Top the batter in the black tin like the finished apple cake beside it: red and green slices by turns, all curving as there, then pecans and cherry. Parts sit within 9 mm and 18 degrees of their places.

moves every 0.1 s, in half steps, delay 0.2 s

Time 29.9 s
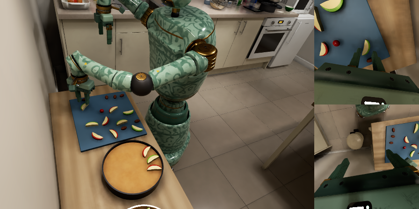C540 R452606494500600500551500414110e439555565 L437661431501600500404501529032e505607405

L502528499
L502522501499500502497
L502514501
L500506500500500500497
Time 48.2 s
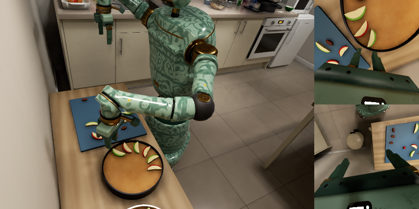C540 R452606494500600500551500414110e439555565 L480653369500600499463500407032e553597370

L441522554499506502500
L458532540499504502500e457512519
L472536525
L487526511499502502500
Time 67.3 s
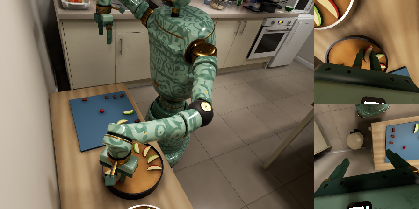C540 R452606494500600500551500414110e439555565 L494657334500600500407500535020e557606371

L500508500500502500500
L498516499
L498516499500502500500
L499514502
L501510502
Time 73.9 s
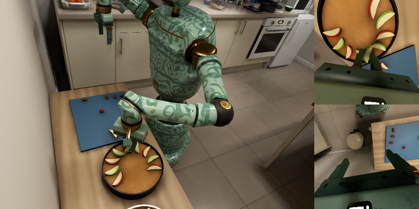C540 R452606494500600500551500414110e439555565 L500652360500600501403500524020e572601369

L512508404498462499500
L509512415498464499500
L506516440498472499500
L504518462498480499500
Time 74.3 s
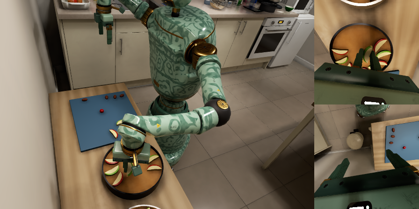C540 R452606494500600500551500414110e439555565 L503653338500600501400500496020e570601369

L500514484
L499510496498498501500
hold
L499500502498500499500
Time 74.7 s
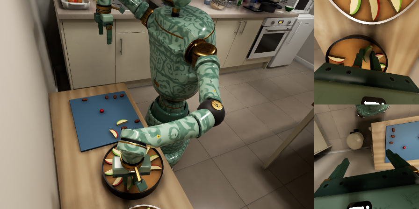C540 R452606494500600500551500414110e439555565 L504657331500600501401500484020e565602369

L499498502
hold
L502500501
L502506501
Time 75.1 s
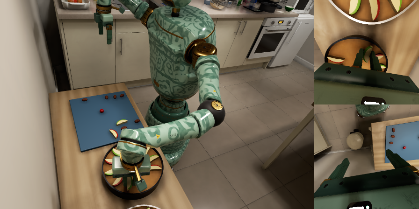C540 R452606494500600500551500414110e439555565 L503657331500600500401500484020e566603369

L502512501500502500500
L502514501
L502514501500502500500
L501508502
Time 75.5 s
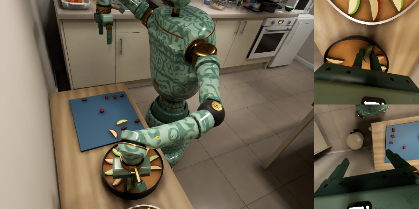C540 R452606494500600500551500414110e439555565 L504659331500600500401500484020e566603369

L499504502500500500505
hold
hold
hold
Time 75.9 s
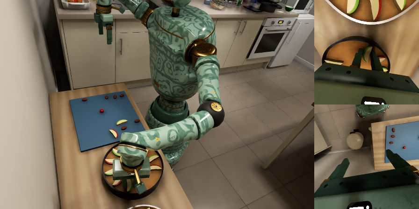C540 R452606494500600500551500414110e439555565 L504661331500600500401500485025e566604370

L502480501
L501462502
L496464513499496502500
L490476530502490501507
L481484553500482500500
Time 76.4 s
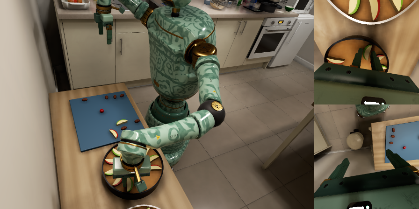C540 R452606494500600500551500414110e439555565 L504657331500600500401500485025e566603369

L470486577500478500500
L466490594500476500500
L461492601500476500500
L460496607502474501500
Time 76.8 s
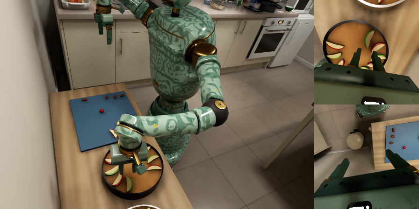C540 R452606494500600500551500414110e439555565 L500653342500600500404499473032e568601369

L460498607502474501500
L459504609502476501500
L458508607502476501500
L463516598500476500500
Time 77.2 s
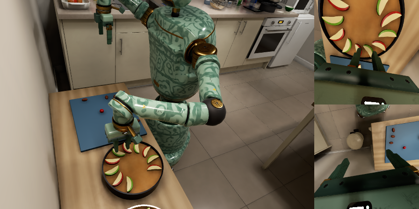C540 R452606494500600500551500414110e439555565 L492652365499600499410499456032e565601369

L467524588500476500500
L476530564502480501500
L487532540502486501500
L494524521
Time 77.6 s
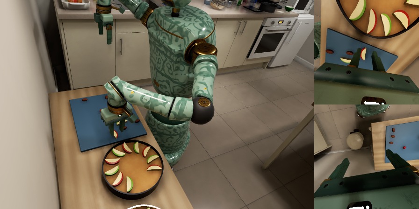C540 R452606494500600500551500414110e439555565 L483656386499600499420499440032e555602371

L498512506
L500504500500500500500
hold
hold
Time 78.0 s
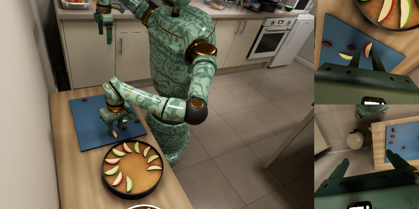C540 R452606494500600500551500414110e439555565 L481661391499600500424500435032e552605372

hold
L502512501
L501524498500498500497
L501526498
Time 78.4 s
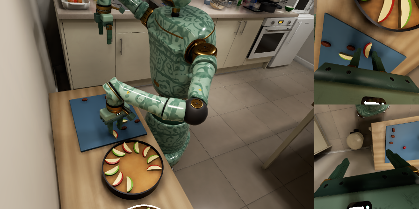C540 R452606494500600500551500414110e439555565 L481661391499600500424499435032e552605372

L500522500500500500497
L502514501
L502506501500500500497
hold
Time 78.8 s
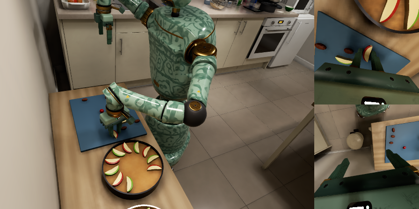C540 R452606494500600500551500414110e439555565 L481667391500600500424500435026e552608372

L500498500500500500497
hold
L500498500500500500497
L502496501
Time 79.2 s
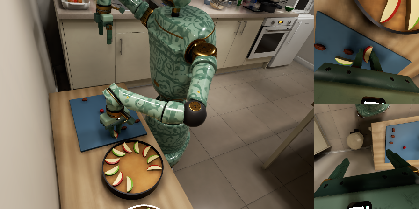C540 R452606494500600500551500414110e439555565 L481667391500600500424500435021e552608372

L501476502
L502456501
L507452490
L515458477
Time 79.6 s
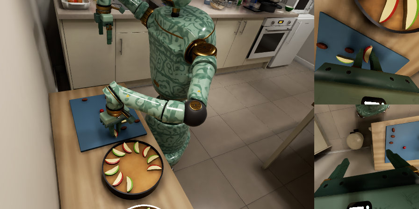C540 R452606494500600500551500414110e439555565 L482664391500600500424500435020e552607372

L526464459
L536468439500502500500
L544474425
L548480418
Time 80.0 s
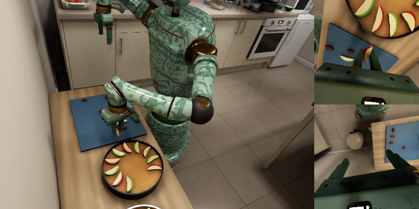C540 R451606494500600500551500414110e439555565 L485655384500600500424500435020e556602370

L550488416
L550494416
L550498416
L550500416498502499500
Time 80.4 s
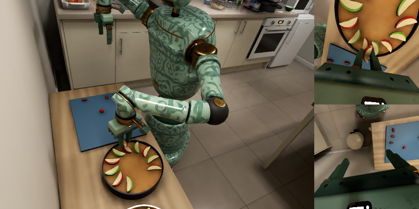C540 R452606494500600500551500414110e439555565 L495652366500600500424500435020e567599369

L550500416
L547502420
L546508424500500500500
L540512432
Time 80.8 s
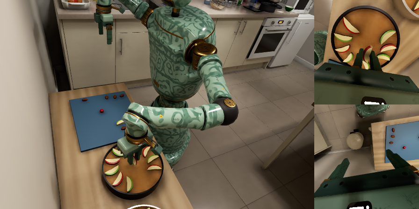C540 R452606494500600500551500414110e439555565 L506652348500600500423500436020e575599369

L528516450498502499500
L519518468
L510514486
L503508497
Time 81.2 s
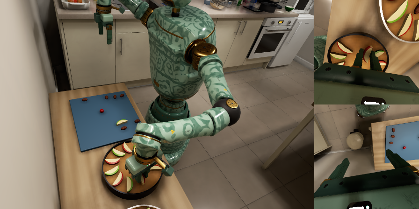C540 R452606494500600500551500414110e439555565 L513655335500600500422500437020e577600369

hold
L499500502
hold
hold
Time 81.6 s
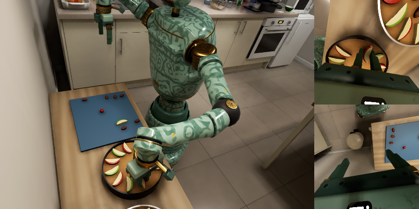C540 R452606494500600500551500414110e439555565 L514657333500600500422500437020e577600369

L500506500
L501514498
L500516500
L500514500
L502508501500502500500
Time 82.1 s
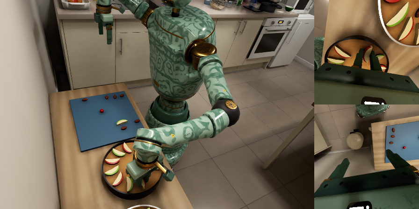C540 R452606494500600500551500414110e439555565 L514659333500600500422500437020e577601369

L502504501502502501505
hold
L499500502
hold
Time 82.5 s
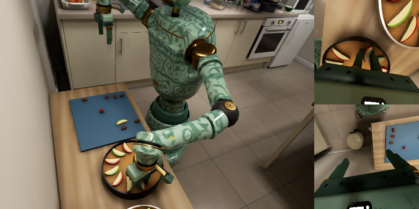C540 R452606494500600500551500414110e439555565 L514661333500600500422500437025e577602370

hold
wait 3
L500480500
L499462502498498499500
L496464513498492499500
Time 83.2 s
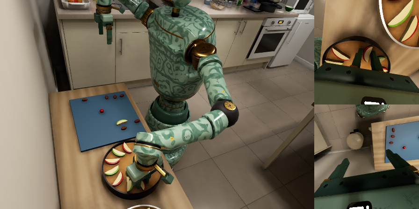C540 R452606494500600500551500414110e439555565 L514661333500600501422500437025e577602370

L492478529500486500507
L484486550500474500500
L476486570500462500500e508488500
L470488587500454500500e501486498
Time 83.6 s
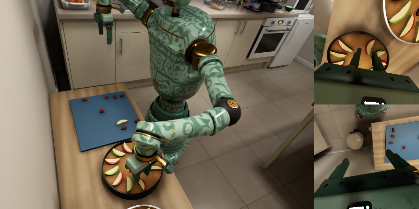C540 R452606494500600500551500414110e439555565 L512654338500600500427500431032e578600369

L465492596500448500500
L464496598502444501500
L464498600502442501500
L464498600500442500500
